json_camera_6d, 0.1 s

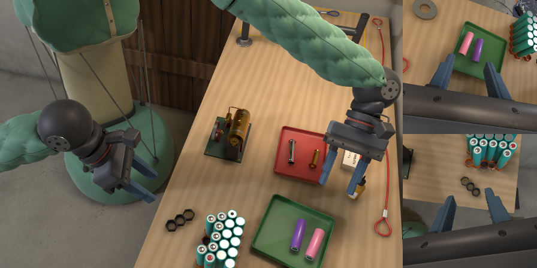R -104 103 734, 59 56 58, 3 70 -72, 48. L 282 103 761, -32 94 15, -94 -33 10, 48. Camera 777, 0 -64 -77
{"right": {"position": [-0.104, 0.103, 0.734], "rotation": [0.806, -0.442, -0.393, 0.034, 0.698, -0.715], "gripper": 0.048}, "left": {"position": [0.282, 0.103, 0.761], "rotation": [-0.145, 0.103, -0.984, -0.937, -0.332, 0.103], "gripper": 0.048}}

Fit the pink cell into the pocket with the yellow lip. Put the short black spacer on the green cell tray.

{"right": {"position": [-0.087, 0.137, 0.759], "rotation": [0.819, -0.427, -0.383, 0.062, 0.730, -0.681], "gripper": 0.048}, "left": {"position": [0.265, 0.154, 0.752], "rotation": [-0.266, 0.170, -0.949, -0.915, -0.354, 0.193], "gripper": 0.048}}
